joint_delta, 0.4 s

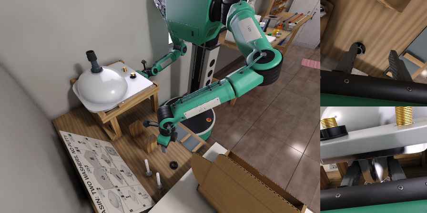R joints -22 -6 -12 108 16 11 -26, 513 -126 174, 99 8 12, 8 -100 -1, 44. L joints 73 49 -101 78 84 -65 -34, 630 380 108, -1 -1 -100, -91 -41 1, 58. Torso joints 704. Base. Camera 879 667 751, -43 -56 -70, -76 65 -5

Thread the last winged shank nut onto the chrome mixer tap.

R500495500502497503496481 L449486498378532559613500 B500500500
